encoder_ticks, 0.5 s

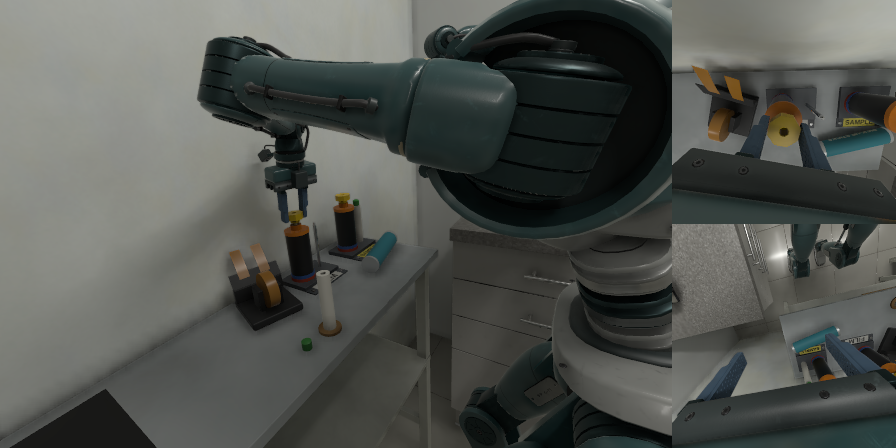R joints -6 120 30 127 -53 88 -133, 304 -284 317, 0 0 -100, 0 100 0, 110. L joints 105 9 -110 71 -76 74 45, 554 15 181, 14 -3 -99, -24 -97 0, 40. Torso joints 407. Base. Camera 15 519 385, 60 -74 -31, -79 -60 -11
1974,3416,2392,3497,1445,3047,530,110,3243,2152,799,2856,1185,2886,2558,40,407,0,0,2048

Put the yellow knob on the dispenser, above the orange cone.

1974,3415,2392,3497,1444,3047,530,110,3182,2178,885,2809,1204,2925,1771,32,408,0,0,2048
